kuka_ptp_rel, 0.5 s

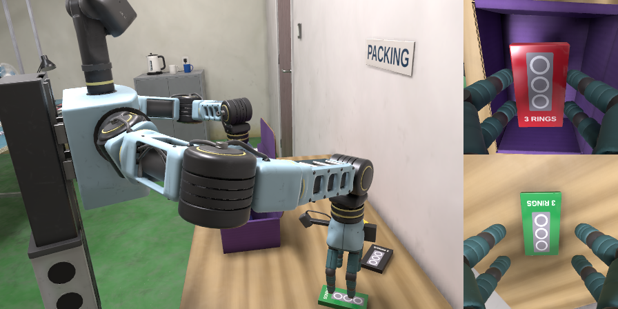R joints 112 81 -126 104 -91 75 161, 421 -423 66, 0 0 -100, 76 66 0, 65, tips 19 -41 131, 19 41 131, -19 41 131, -19 -41 131. L joints 77 13 -80 103 -101 100 72, 379 -27 122, 0 1 -100, 96 -27 -1, 48, tips 19 31 131, 19 -33 131, -19 -32 131, -19 32 131. Torso joints 650. Base. Camera 0 -898 548, 36 87 -33, 91 -40 -7

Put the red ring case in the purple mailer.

R: GRIP(66.0)
L: PTP_REL {A1 0.45, A2 -2.10, A3 -0.52, A4 -1.62, A5 0.03, A6 -0.06, A7 0.03}
L: GRIP(33.0)
